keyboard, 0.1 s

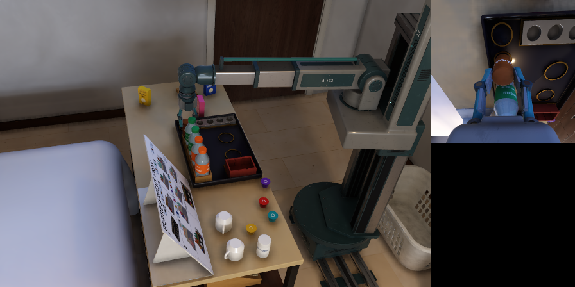R -76 1136 1440, 0 100 0, 97 0 24, 41. Base. Camera 1225, 2 66 75, 100 -4 0

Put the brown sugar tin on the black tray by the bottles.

> f1 x5
